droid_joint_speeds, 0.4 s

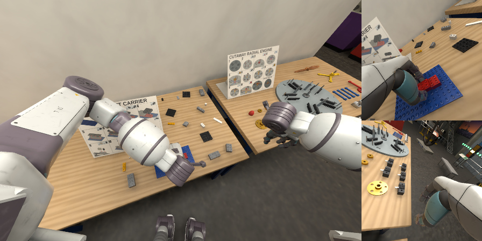R joints 64 69 -73 125 -136 111 -37, 489 -423 146, 0 0 -100, 1 -100 0, 43, tips 21 26 153, 30 89 154, 6 90 154. L joints 85 27 -126 131 22 -104 144, 387 60 32, 2 1 -100, -90 -43 -2, 25, tips 21 -36 152, 30 -82 154, 6 -82 154. Torso joints 529. Base. Camera 148 9 735, 58 7 -81, 12 -99 0

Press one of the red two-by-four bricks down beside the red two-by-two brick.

[0.00, 0.00, 0.00, 0.00, 0.00, 0.00, 0.00, 0.64, 0.000, 0.000, 0.000, 0.000, 0.000, 0.000, 0.000, 0.000, 0.000, 0.03, 0.00, -0.01, 0.02, 0.02, 0.01, 0.00, 0.91, 0.000, 0.000, 0.000, 0.000, 0.000, 0.000, 0.000, 0.000, 0.000, 0.001, 0.000, 0.000, 0.000]
